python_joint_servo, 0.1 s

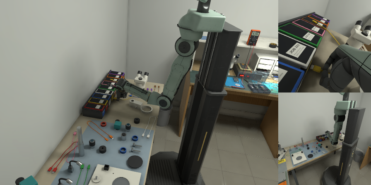R joints 30 5 95 -34 -84 85, 459 -342 777, 21 -5 -98, -38 -92 -3, 0, tips 22 46 129, 25 63 131, 8 53 80, -13 50 72. Torso joints 665. Base. Camera 472 1134 1745, -10 -85 -52, -99 8 6
arm.servo_j([0.524, 0.090, 1.658, -0.588, -1.470, 1.488])
arm.gripper.move(0.000)
arm.move_thumb(0.022, 0.046, 0.129)
arm.move_index(0.025, 0.063, 0.131)
arm.move_middle(0.008, 0.053, 0.080)
arm.move_ring(-0.013, 0.050, 0.072)
torso.move(0.665)
base.move(0.000, 0.000, 0.000)

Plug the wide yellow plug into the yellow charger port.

arm.servo_j([0.524, 0.093, 1.653, -0.588, -1.469, 1.489])
arm.move_thumb(0.023, 0.050, 0.127)
arm.move_index(0.026, 0.059, 0.129)
arm.move_middle(0.008, 0.053, 0.081)
